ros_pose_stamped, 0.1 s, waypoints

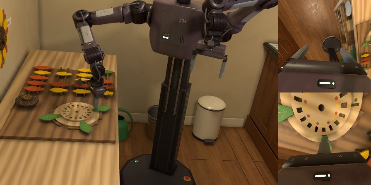R 389 -294 62, 0 0 -100, -67 -75 0, 0. L 454 235 422, 0 0 -100, 0 -100 0, 110. Base. Camera 1788 412 980, -84 -29 -46, -37 92 10
right_pose: {position: {x: 0.3885, y: -0.2940, z: 0.0625}, orientation: {x: -0.934, y: 0.357, z: 0.001, w: 0.001}}
right_gripper: {position: 0.0000}
left_pose: {position: {x: 0.4543, y: 0.2351, z: 0.4217}, orientation: {x: -1.000, y: 0.000, z: 0.001, w: 0.001}}
left_gripper: {position: 0.1100}
base: {forward: 0.0000, left: 0.0000, turn_left: 0.000}

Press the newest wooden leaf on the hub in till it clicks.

right_pose: {position: {x: 0.3892, y: -0.2951, z: 0.0349}, orientation: {x: -0.934, y: 0.357, z: 0.001, w: 0.001}}
left_pose: {position: {x: 0.4524, y: 0.2365, z: 0.4221}, orientation: {x: -1.000, y: 0.000, z: 0.000, w: 0.001}}
base: {forward: -0.0002, left: -0.0001, turn_left: 0.000}
